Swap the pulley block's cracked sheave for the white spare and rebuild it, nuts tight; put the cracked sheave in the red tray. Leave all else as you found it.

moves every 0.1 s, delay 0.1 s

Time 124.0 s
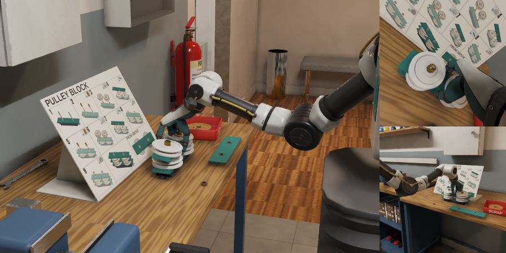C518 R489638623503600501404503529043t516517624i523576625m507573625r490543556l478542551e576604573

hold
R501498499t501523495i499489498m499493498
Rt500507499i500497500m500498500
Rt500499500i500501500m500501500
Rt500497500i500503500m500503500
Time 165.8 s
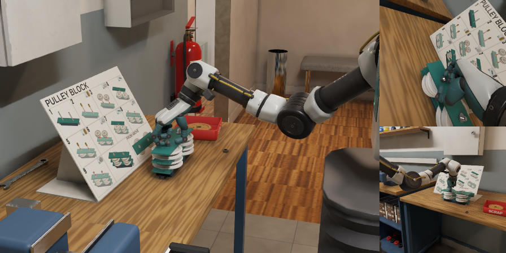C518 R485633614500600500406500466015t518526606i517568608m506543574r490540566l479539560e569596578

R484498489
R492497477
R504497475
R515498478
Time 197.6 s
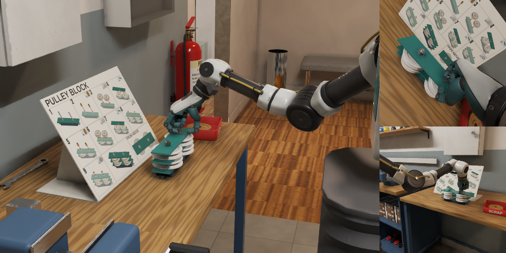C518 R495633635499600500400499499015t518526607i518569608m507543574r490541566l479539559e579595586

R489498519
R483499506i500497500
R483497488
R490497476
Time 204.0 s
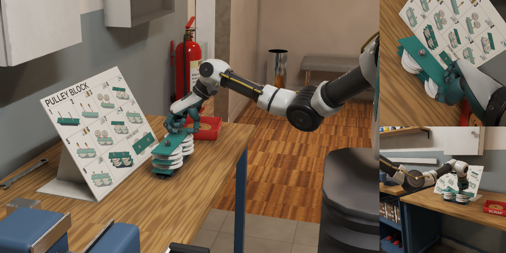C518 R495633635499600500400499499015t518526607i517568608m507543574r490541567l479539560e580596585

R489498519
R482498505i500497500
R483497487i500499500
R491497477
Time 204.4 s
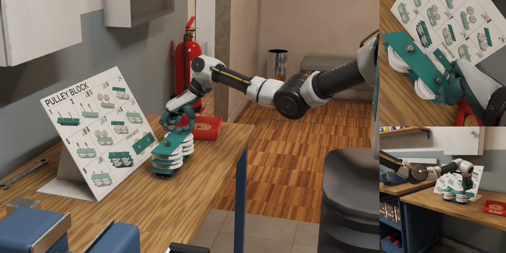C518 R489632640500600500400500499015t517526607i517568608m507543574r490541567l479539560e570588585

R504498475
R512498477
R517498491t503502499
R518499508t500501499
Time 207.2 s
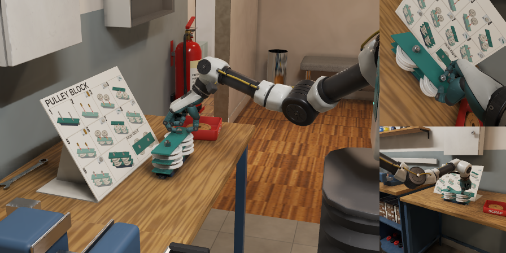C518 R494633640500600500400500499014t517526607i517568608m507543574r490541567l479539560e577592587

R483497487
R490497476
R504498474
R512498476t504501499
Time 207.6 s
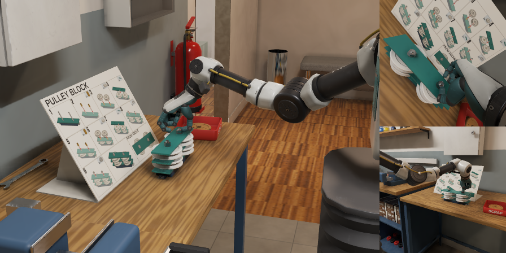C518 R490632636500600500400500499015t514525607i517567608m507543574r490541567l479539560e573592584

R517498490t505501499
R518498508t501500500
R511499521
R500499524t499500500
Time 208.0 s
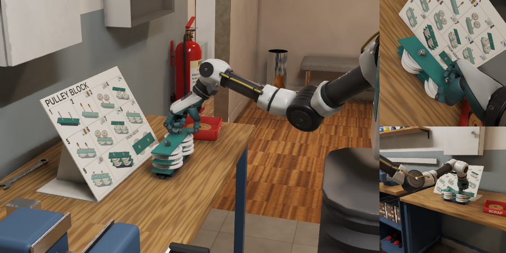C518 R495633635499600500400499499015t518526607i518569608m507543574r490541567l479539560e579595586

R490498521
R483498506i500497499
R483497487
R490497476
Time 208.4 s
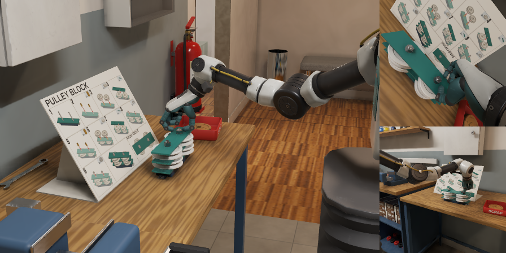C518 R490633640500600500400500499015t516526607i517567608m507543574r490541567l479539560e570588585

R504498474
R512498476t505502499
R518498491t504503499
R519498506t501501500
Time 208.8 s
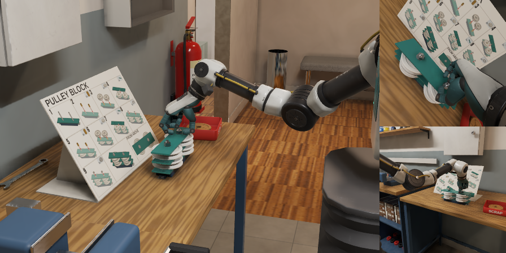C518 R493632632499600501400499499014t518526606i517567608m507543574r490541567l479539560e578596584

R513499510
R506499504t499500500
hold
Ri499499500
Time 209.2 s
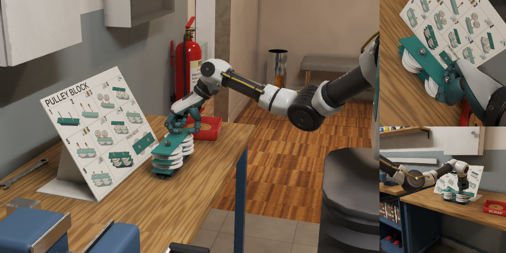C518 R496632634499600500400499499014t517527606i518568608m507543574r490541567l479539560e581596586

hold
R502499508
R499499519
R493499524
R486499516
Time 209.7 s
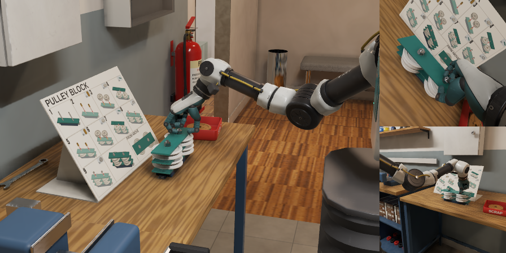C518 R495632636499600500400499498016t517527606i517571609m507543574r490541567l479539560e578594587

R482498496
R485496480
R496497474
R508497474
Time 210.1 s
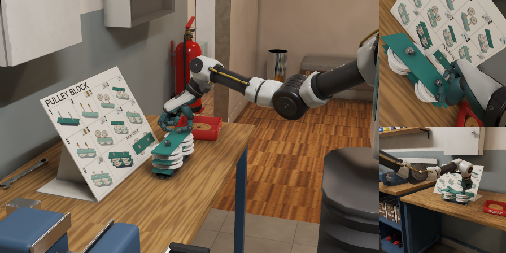C518 R490633638500600501400500500015t513525607i517567608m507543574r490541567l479539560e572591584

R515498483t505502499
R519498500t502501499
R515499515
R505499523
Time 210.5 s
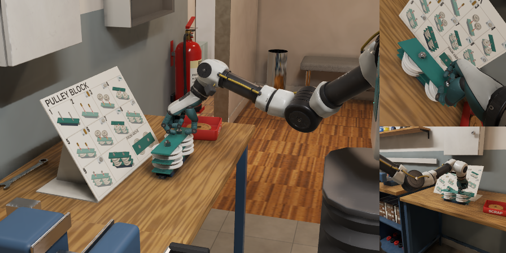C518 R494632633500600501400500499014t518526607i517567608m507543574r490541567l479539560e579596585

R494498523
R487498518
R482498498
R486497482
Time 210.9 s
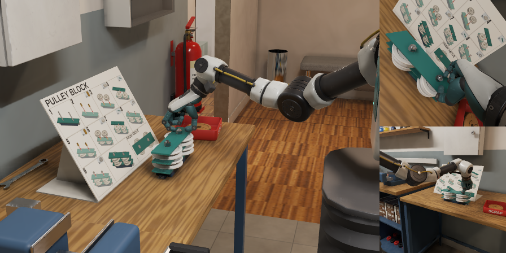C518 R491633641500600500400500499014t518527606i517567608m507543574r490541567l479539560e570587586

R497497475
R508498473t502501500
R514498480t506502499
R519498498
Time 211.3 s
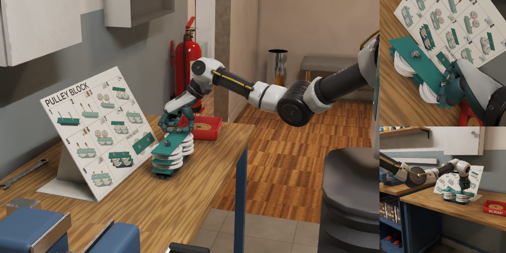C518 R491632633499600500400499499014t517526607i517567608m507543574r490541567l479539560e577596584

R515498515t500500499
R506499524t499500500
R494499523i500499499
R486498514i501496499
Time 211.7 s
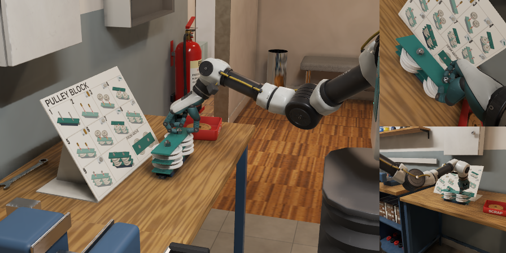C518 R494633638500600500400500499015t517527606i517570608m507543574r490541567l479539560e575591587

R482497496
R486497481i500499500
R497497475i499501500
R508498474t503502499i500501500
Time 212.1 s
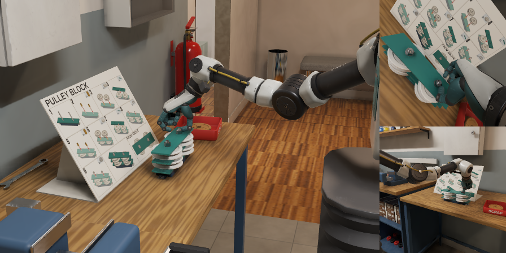C518 R490633638500600501400500500015t513525607i517567608m507543574r490541567l479539560e572591585

R514498481t507502498
R519499499t503501499
R515498515t501500500
R506499524t499500500
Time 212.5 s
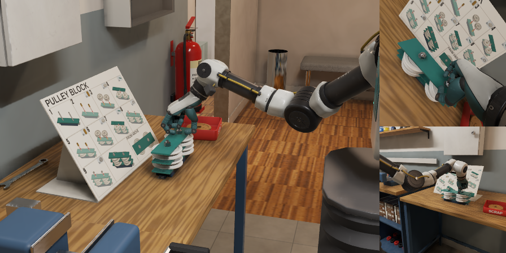C518 R495633634500600501400500499014t518526606i518568608m507543574r490541567l479539560e579595586

R494498522
R486498513i499496499
R482497495
R486497481
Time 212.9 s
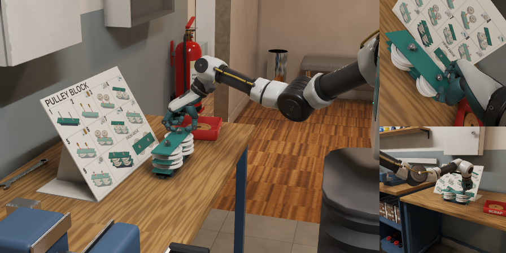C518 R491633641500600500400500499014t517526606i517568608m507543574r490541567l479539560e570588586

R497497475
R508498474
R510498481500503500500t506503499
R508498497500510500500t502502500
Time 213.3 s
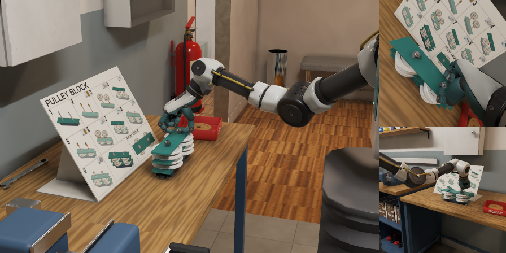C518 R491632633500600501400500499015t516526606i517567608m507543574r490541567l479539560e577596584

R503498508499515500500
R502499512500517500500t499500500
R501498509500514500500
hold
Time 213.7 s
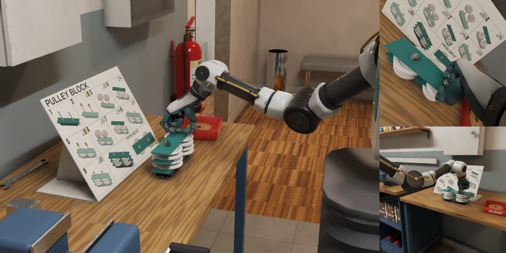C518 R492633636500600500402500519014t517527606i517567608m507543574r490541567l479539560e577597583

R501497499
hold
R501498499
Rt501505500i501495500
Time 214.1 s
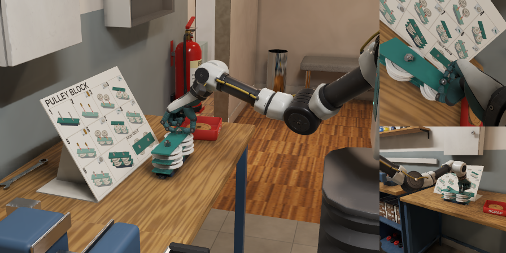C518 R492632637500600500403500523014t517527606i517567608m507543574r490541567l479539560e577597583

hold
Rt500504500i500495500
Ri500495500
Rt500501500i499500500
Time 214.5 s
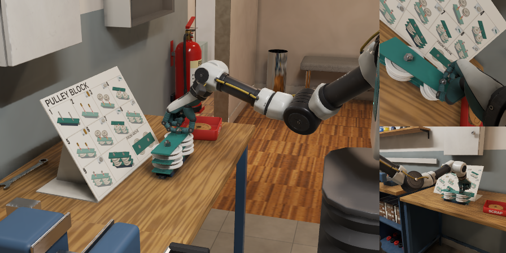C518 R492632637500600500403500523006t517531607i518562608m507543574r490541567l479539560e577597583

Rt500502500i500501500
Rt500501499i501496498r500500499
Rt501508495i502488494m500500497r500500497l500500498
Rt501513492i503483491
Rt501514492m500500497r500500497l501500497
Rt502515492i502484490m500500497r500500497
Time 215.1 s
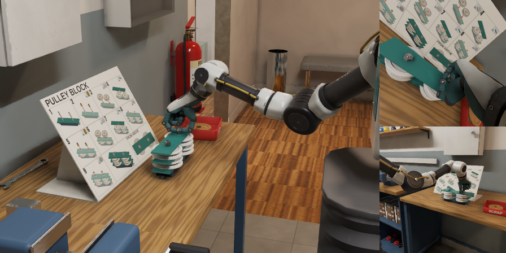C518 R492633637500600500403500523004t517533606i521560608m507543571r490541564l479539558e577597583

Rt503516492i499484490m500500497r500500497l501501497
Rm500500497r500500497
Rm500500497r500500497l500500498
Rt505515491m500500497l500500498
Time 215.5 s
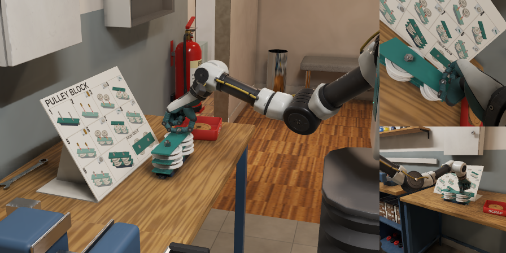C518 R492632637500600500403500523004t515533606i518560608m507543568r490540560l479540555e577597583

Rm500500497r500501497l500500498
R502498499500505500500
R502498499500513500500m500501498l500501499
R502498499500519500500r499501499
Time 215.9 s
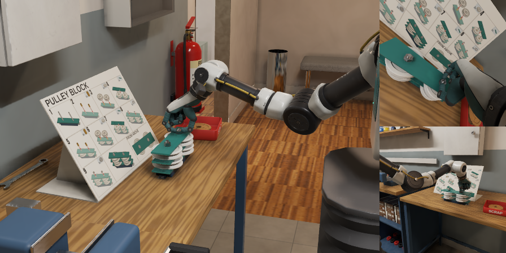C518 R492632637500600500404500527004t516533606i518560608m507543564r491541557l479540552e577598582

R502498498501521500500
R502498498501521500500m500501499r499501499l500501499
R502498498500521500500
R502498498500521500500
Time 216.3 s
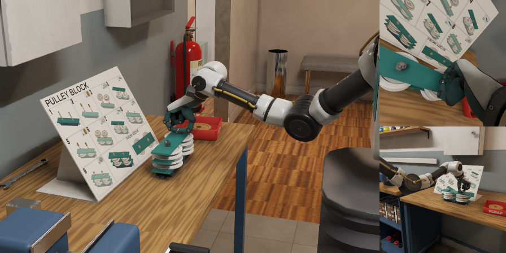C518 R492632637500600500413500550005t516533606i518560608m507545563r490542557l478541552e577601579

R502498498500521500500
R503498498500521500500
R503498498500521500500
R503498498501521500500
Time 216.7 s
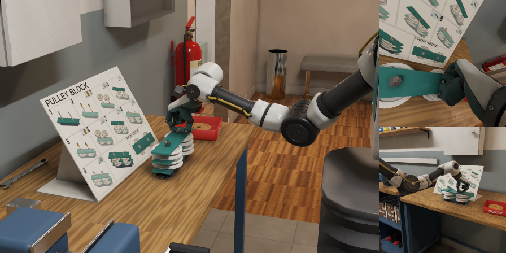C518 R492632637500600500433500575005t516533606i518561608m507545562r490542556l478541551e573603573

R503498498501522500500
R503498498500519500500
R503498498500513500500
R501498499500500500500
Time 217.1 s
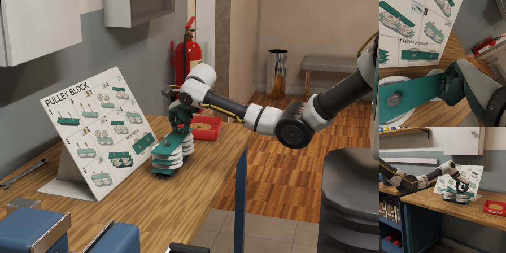C518 R492632637499600500455499589005t515533606i518561609m507545562r490542556l478541551e569602570

hold
hold
hold
Rt506516491r500501499
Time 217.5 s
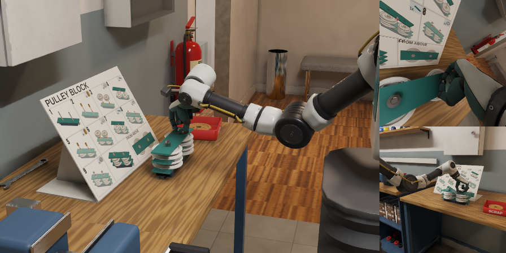C518 R492632637499600500453499588005t516533606i518561609m507545562r490543556l478541551e570602570

hold
R502498498500505500500
R502498498500512500500
R502498498500517500500
R502498498500519500500
R502498498500520500500
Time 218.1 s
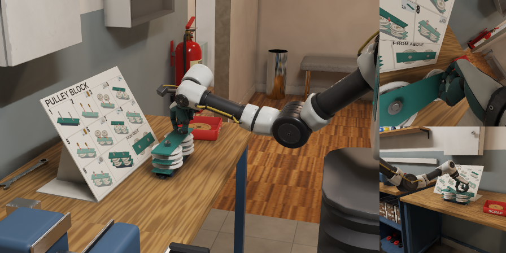C518 R492632637499600500464499593005t515533606i518561609m507545562r490543556l478541551e567601569

R502498498500519500500
R502498498501519500500
R503498498501519500500
R503498499500515500500t508517490i503482488
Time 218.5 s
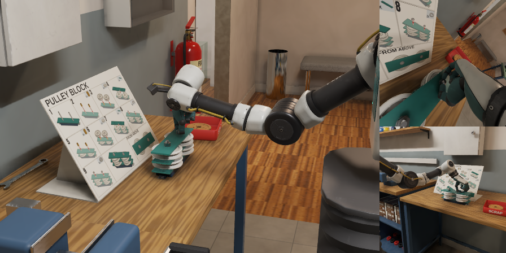C518 R492632637499600501492499600006t515532607i518561609m507545562r490543556l478541551e560597566

R504498499500509499500
hold
hold
R501498499500500500500
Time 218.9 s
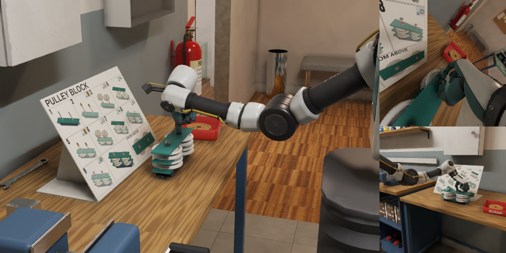C518 R492632637500600501502499600006t517532607i520561609m507545562r490543556l478541551e559595566

hold
hold
hold
hold
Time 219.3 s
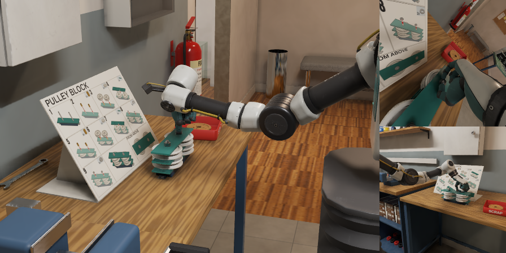C518 R492632637500600501501499600006t517532607i520561609m507545562r490543556l478541551e558595566

R501498499500500500500
Rt507517490i502482487
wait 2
Rt500513493i504484489
Rt496506498i503485491
